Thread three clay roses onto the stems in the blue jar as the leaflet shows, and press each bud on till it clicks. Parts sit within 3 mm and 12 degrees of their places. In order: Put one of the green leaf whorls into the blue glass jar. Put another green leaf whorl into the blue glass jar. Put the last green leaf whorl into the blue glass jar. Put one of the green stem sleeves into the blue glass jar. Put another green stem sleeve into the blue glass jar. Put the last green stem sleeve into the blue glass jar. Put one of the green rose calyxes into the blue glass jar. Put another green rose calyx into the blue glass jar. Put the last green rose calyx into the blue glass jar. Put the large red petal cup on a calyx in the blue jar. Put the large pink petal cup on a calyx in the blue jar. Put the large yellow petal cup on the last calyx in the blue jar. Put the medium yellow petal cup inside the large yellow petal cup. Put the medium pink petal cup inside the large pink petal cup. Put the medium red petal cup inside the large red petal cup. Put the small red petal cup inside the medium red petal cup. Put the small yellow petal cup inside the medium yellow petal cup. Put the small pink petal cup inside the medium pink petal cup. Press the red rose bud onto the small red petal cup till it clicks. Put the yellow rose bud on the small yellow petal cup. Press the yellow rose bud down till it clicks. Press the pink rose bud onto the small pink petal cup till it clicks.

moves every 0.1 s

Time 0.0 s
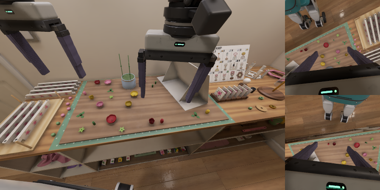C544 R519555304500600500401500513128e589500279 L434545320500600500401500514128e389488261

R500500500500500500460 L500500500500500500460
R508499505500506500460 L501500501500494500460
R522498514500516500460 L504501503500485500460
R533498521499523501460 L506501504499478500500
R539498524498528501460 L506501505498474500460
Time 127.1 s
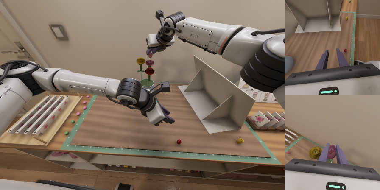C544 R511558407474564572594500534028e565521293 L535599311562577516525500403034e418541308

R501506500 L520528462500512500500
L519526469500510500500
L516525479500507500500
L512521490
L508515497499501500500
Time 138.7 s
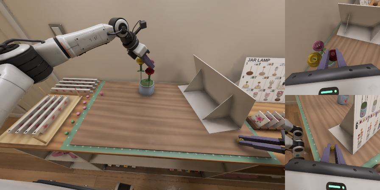C544 R621623299437564544557500582018e638540210 L514569385553577537558500418027e424530309

R500491500 L495493497
R501481501 L490485493500500500507
R504471503 L484477489500497500500
R509465507 L477476487500494500500
R515460512 L466486488501492500500
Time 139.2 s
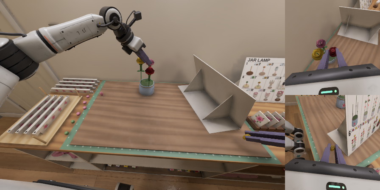C544 R623611301437565544557500582018e638539207 L506560380551576540561500421034e416526306

R520457517 L456499491501489499500
R521457519 L452512495500487499500
R522458520 L453521498500486500500
R521458522 L455527499501485500500
R516457523 L457529500501484499500
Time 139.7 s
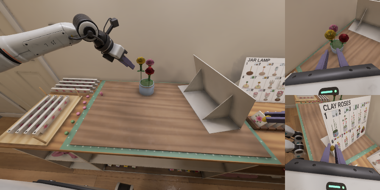C544 R635587311437564543557500582018e639539218 L481567377540575553579501439034e395529295

R507456524 L457530501501483499500e476509482
R497457525500501500500 L457530501501483500500e480506483
R485460525500504500500e498491513 L457529501501483500500
R475463525500506500500e499490503 L456529501501483500500
R466467523501507500500 L456530500501483500500
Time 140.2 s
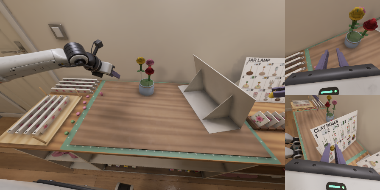C544 R631564325439565546561501579018e638536228 L457584377521573565595501468034e384534286

R461473521501508500500 L457530500501483499500
R460475519501509501500 L457530500501484499500
R459475518500509501500 L457530501501485500500
R458476518500509501500 L459531502501486500500
R458477519500510500500 L461531503501488500500
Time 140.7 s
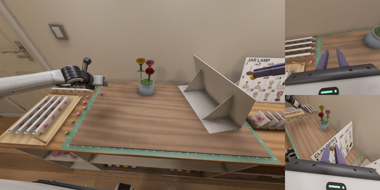C544 R608549335448565556573500568018e638534228 L433601377501571570600500498034e378541279

R458476519501510500500 L468530504501490500500
R458476518501510501500e496487516 L478527506500493500500
R458478519500510501500 L489521507
R458480520500510500500 L497515506500499500500
R457484521500510500500 L499508504
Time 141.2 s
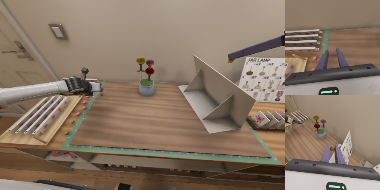C544 R584537346460565565585500552018e635527239 L422614380494571570600500509034e379545279

R457487521500510501500
R456491523501509501500
R456494524501508500500
R456499525500507500500e476482534
R456503526500506500500e473483533
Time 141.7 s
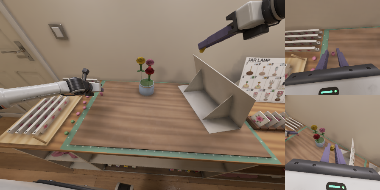C544 R559533358471565570593500538018e624517258 L422615381494571570600500509034e379545279

R457506527
R457509527501501501500
R457511527
R457512527
R457512527
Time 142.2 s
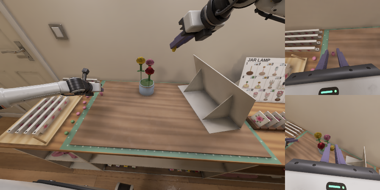C544 R534537373473565571594500535018e606514276 L422615381494571570600500509034e379545279

R458512527
R458512527
R458512528
R458513528
R459513527
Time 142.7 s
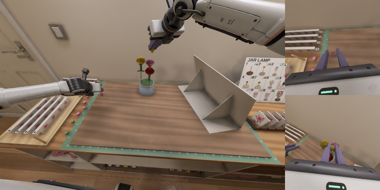C544 R510544388473565571594501535018e581516289 L422615381494571570600500509034e379545279

R464513523
R471514519
R483515512
R494515506
R500510502
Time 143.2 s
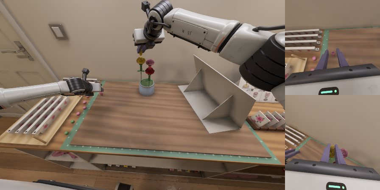C544 R496552397473564572594500535018e564520293 L422615381494571570600500509034e379545279

R501506500
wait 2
R500500500
hold
L500501500
R500501500 L500507503
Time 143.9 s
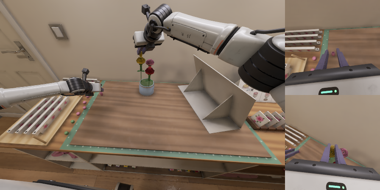C544 R497553397473564572594501535018e564521293 L422615381494571570600500509034e379545279

R500503500 L500513507
R500505500 L499515507e506503507
R500504500 L499514504e505501506
R500503500 L500511501e503503503
R500504500500500499500 L500508500
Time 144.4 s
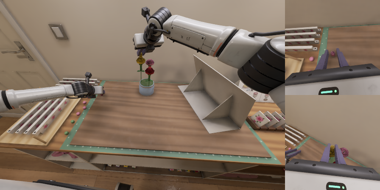C544 R496555397473564572594501535018e565522293 L422622383494571570600500509034e381548282

L500504500
hold
hold
R500502500
R500504500500500500510
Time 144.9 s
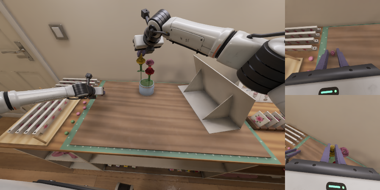C544 R496557397474564572594500535018e564523293 L422623383494571570600500509034e382548282

R500504500500500500505
hold
hold
hold
hold
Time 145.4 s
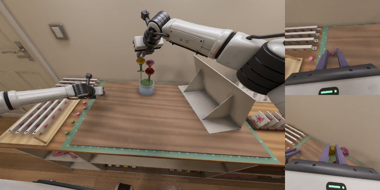C544 R496558397474564572594500535023e565523293 L422623383494571570600500509034e382548282

hold
R500500501
R500500501500500500487
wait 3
R500500500500500500492
R500502500
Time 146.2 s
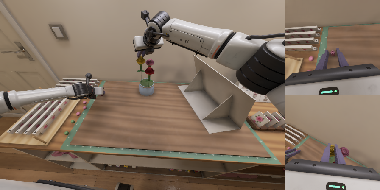C544 R496558397474564572594500535018e564523293 L422623383494571570600500509034e382548282

R500505500
R500508500
R500511500
R500515499
R500518499
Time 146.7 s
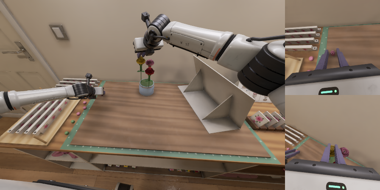C544 R496558397473562574594499535017e566524294 L422623384494571571600500509034e382548282

hold
hold
R500512500 L500502501500500500478
R500506500
R500503500
